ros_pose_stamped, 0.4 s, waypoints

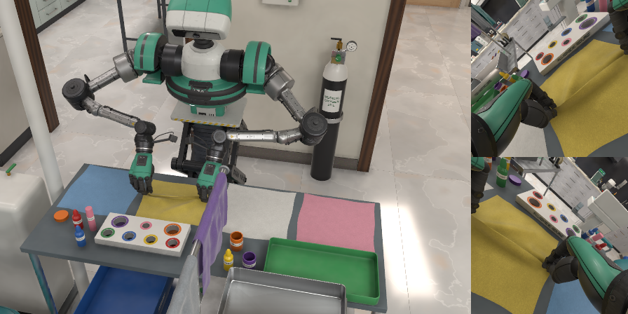R 424 -113 30, 3 4 -100, 100 9 3, 0, tips 13 46 120, 21 44 123, 4 51 127, -12 47 122, -27 49 110. L 422 89 29, 2 -3 -100, -100 9 -2, 0, tips 16 -36 124, 21 -49 125, 5 -46 125, -12 -47 122, -28 -49 109. Base. Camera 1620 430 1115, -79 -15 -59, -20 98 1
right_pose: {position: {x: 0.4241, y: -0.1133, z: 0.0297}, orientation: {x: -0.675, y: -0.737, z: -0.024, w: 0.003}}
right_gripper: {position: 0.0000}
right_thumb: {thumb_x: 0.0127, thumb_y: 0.0462, thumb_z: 0.1201}
right_index: {index_x: 0.0212, index_y: 0.0439, index_z: 0.1234}
right_middle: {middle_x: 0.0041, middle_y: 0.0508, middle_z: 0.1271}
right_ring: {ring_x: -0.0123, ring_y: 0.0473, ring_z: 0.1219}
right_little: {little_x: -0.0274, little_y: 0.0485, little_z: 0.1096}
left_pose: {position: {x: 0.4225, y: 0.0888, z: 0.0289}, orientation: {x: 0.674, y: -0.738, z: 0.018, w: 0.001}}
left_gripper: {position: 0.0000}
left_thumb: {thumb_x: 0.0164, thumb_y: -0.0360, thumb_z: 0.1236}
left_index: {index_x: 0.0210, index_y: -0.0491, index_z: 0.1252}
left_middle: {middle_x: 0.0046, middle_y: -0.0463, middle_z: 0.1248}
left_ring: {ring_x: -0.0122, ring_y: -0.0467, ring_z: 0.1219}
left_little: {little_x: -0.0277, little_y: -0.0488, little_z: 0.1087}
base: {forward: 0.0000, left: 0.0000, turn_left: 0.000}

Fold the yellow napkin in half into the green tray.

right_pose: {position: {x: 0.4252, y: -0.1129, z: 0.0217}, orientation: {x: -0.675, y: -0.737, z: -0.014, w: 0.012}}
right_thumb: {thumb_x: 0.0187, thumb_y: 0.0672, thumb_z: 0.1091}
right_index: {index_x: 0.0192, index_y: 0.0319, index_z: 0.1164}
right_middle: {middle_x: 0.0051, middle_y: 0.0398, middle_z: 0.1201}
right_ring: {ring_x: -0.0133, ring_y: 0.0503, ring_z: 0.1219}
right_little: {little_x: -0.0284, little_y: 0.0525, little_z: 0.1096}
left_pose: {position: {x: 0.4232, y: 0.0885, z: 0.0208}, orientation: {x: 0.675, y: -0.738, z: 0.010, w: 0.012}}
left_thumb: {thumb_x: 0.0194, thumb_y: -0.0690, thumb_z: 0.1086}
left_index: {index_x: 0.0190, index_y: -0.0311, index_z: 0.1163}
left_middle: {middle_x: 0.0046, middle_y: -0.0403, middle_z: 0.1208}
left_ring: {ring_x: -0.0132, ring_y: -0.0507, ring_z: 0.1219}
left_little: {little_x: -0.0277, little_y: -0.0518, little_z: 0.1097}
